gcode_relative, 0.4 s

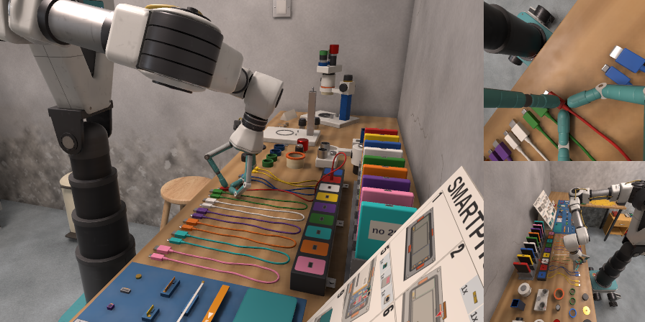R 357 54 -17, -33 -3 -94, 94 10 -34, 12, tips 0 -13 167, 10 5 167, -11 5 167. Base. Camera 611 -766 409, -23 90 -36, 97 25 -1

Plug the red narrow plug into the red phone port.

G91 G1 X0.0 Y0.0 Z0.0 A0.0 B0.0 C0.0 S8.4
M100 (thumb) 0.0 3.1 -0.3
M100 (index) -3.3 -2.2 -0.4
M100 (middle) 4.1 -2.2 -0.5
